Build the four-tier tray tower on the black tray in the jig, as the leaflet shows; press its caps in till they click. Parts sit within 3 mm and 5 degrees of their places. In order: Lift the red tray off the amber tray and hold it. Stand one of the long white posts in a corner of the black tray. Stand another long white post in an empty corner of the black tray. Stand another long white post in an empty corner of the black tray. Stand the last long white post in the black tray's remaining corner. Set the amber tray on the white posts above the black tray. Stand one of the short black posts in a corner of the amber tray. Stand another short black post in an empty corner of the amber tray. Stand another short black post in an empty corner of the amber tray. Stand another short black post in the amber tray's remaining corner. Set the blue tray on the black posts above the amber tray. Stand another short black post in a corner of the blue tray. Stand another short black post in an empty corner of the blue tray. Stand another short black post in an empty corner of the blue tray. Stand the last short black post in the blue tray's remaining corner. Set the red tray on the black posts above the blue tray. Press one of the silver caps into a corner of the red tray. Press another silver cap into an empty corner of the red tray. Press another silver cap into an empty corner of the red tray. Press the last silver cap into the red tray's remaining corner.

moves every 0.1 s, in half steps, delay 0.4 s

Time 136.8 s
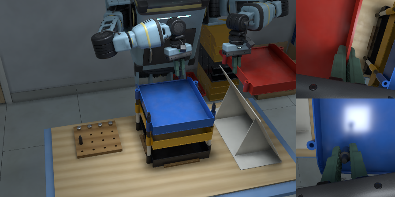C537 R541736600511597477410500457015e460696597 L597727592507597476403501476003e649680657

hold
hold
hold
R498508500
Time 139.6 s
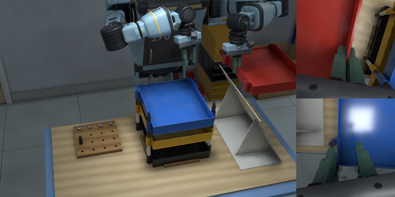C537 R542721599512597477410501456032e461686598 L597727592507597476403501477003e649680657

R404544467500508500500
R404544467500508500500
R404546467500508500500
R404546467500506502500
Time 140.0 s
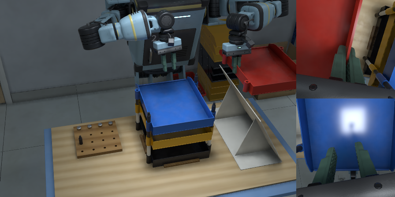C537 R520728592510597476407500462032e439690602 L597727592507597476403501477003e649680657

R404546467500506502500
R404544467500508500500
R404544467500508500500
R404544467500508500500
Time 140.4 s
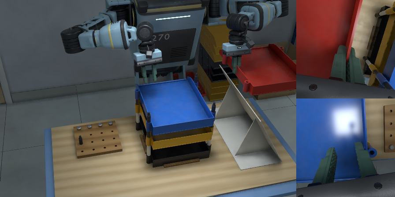C537 R502736585509596475406501467032e423696608 L597727592507597476403501477003e649680657

R404544469500508500500
R404544467500508500500
R404544467500508500500
R404544467500508502500
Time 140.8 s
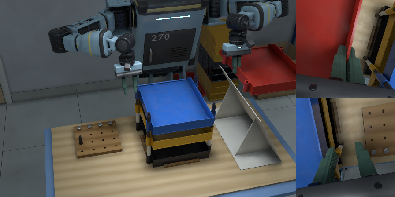C537 R480746578507597475404500472032e407703620 L597727592507597476403501477003e649680657

R406548467500508502500
R408550467498508500500
R410554469498508500500
R415560470500510500500
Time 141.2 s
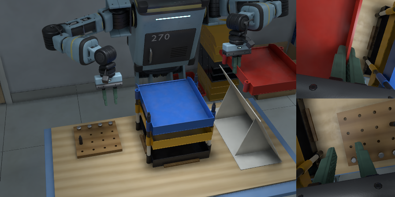C537 R459756571506597475402501478032e397706632 L597727592507597476403501476003e649680657

R423572474500508500500
R434582479
R454578484
R477562492
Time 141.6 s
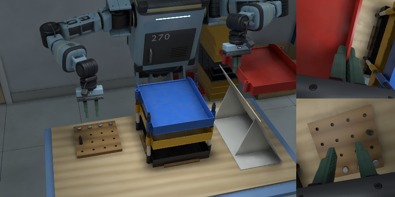C537 R437770563504597475401500485032e392708641 L597727592507597476403501476003e649680657

R494538497
R500514500
hold
R500500500
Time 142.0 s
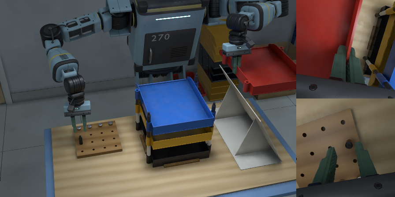C537 R426786560504597475401500486032e392711641 L597727592507597476403501476003e649680657

hold
R500512500
R500530500e505502491
R500542500
R500542500
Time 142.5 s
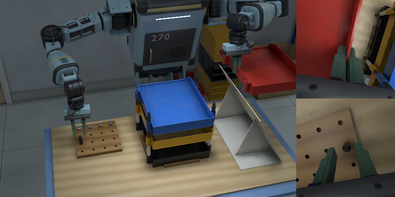C537 R426788560503597475401500486032e392712640 L597727592507597476403501477003e649680657

R500540502
R500532500
R500522500
hold
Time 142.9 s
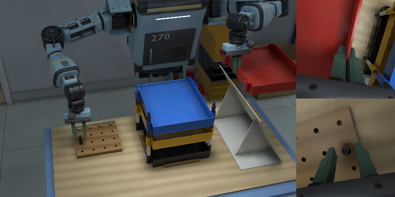C537 R426795559503597475401500486032e393713638 L597727592507597476403501476003e649680657

hold
hold
R500500500500500500468
hold
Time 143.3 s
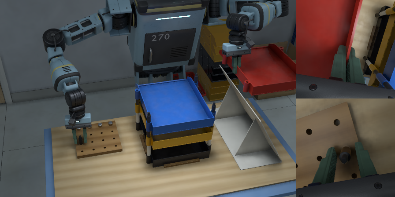C537 R426801559503597475401500486032e394715637 L597727592507597476403501476003e649680657

hold
hold
hold
hold
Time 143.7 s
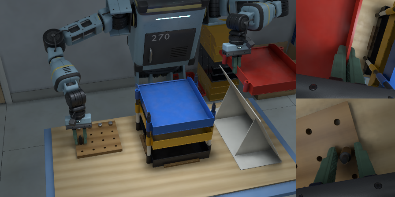C537 R426801559503597475401500486022e394715637 L597727592507597476403501477003e649680657

R500490500
R500474500
R508450503
R525430514
R544420522
R557424526500498500500
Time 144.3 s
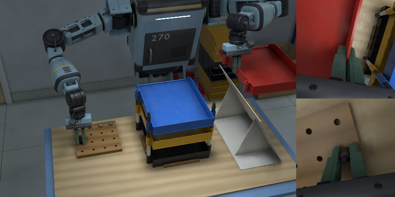C537 R426800559503597475401500486015e394715637 L597727592507597476403501476003e649680657

R565428530500494500500
R570432533500494500500
R572438533502494500500
R576440535502494500500
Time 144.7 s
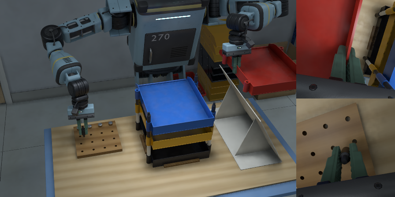C537 R432786562503597474401500487015e392711640 L597727592507597476403501477003e649680657

R578440534e514486475
R576442535500496500500
R576442535500494500500
R576442535502494500500
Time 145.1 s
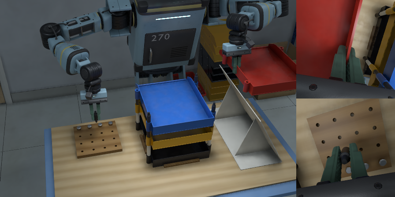C537 R447771569504597474402500482015e392709640 L597727592507597476403501476003e649680657

R576442535502494498500
R576444535500494498500
R576446535500494500500
R574450535500494500500e549476449
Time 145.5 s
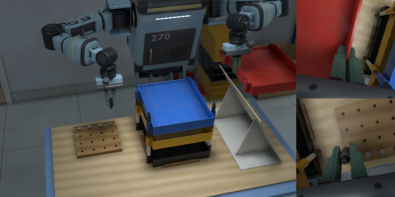C537 R464758576505597474402500479015e396706633 L597727592507597476403501477003e649680657

R561464528
R540486518
R519498508
R506502503
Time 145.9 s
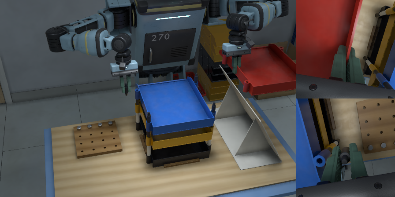C537 R483744585507597475403500474015e407702620 L597727592507597476403501476003e649680657

hold
hold
hold
R498508500
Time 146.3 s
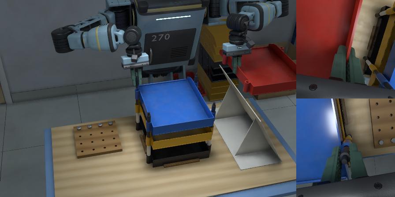C537 R490741588507597475404500473015e411701616 L597727592507597476403501476003e649680657

R498516500
R498520500
R500520500
R500518500
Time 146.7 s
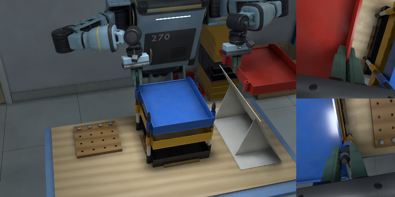C537 R491741588508596475404501473015e411701616 L597727592507597476403501477003e649680657

R500516500
R500510500
hold
R500502500
